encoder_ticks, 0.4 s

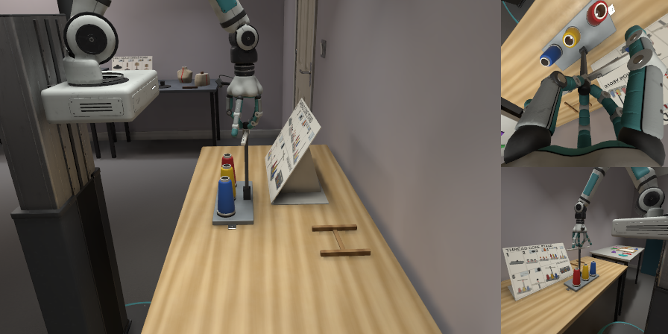R joints -20 20 130 0 29 21, 433 135 274, 1 0 -100, 100 -3 1, 13, tips 0 -15 146, 89 -29 145, 9 11 145, -9 12 145, -99 -32 141. Torso joints 851. Base. Camera 420 -960 589, 2 92 -39, 100 -3 -2
1824,2278,3525,2051,2384,2286,13,0,-15,146,89,-29,145,9,11,145,-9,12,145,-99,-32,141,851,0,0,2048

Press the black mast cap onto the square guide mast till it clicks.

1824,2271,3528,2051,2388,2287,0,0,6,132,90,-29,145,-3,-3,135,2,-3,134,-100,-32,140,850,0,0,2048
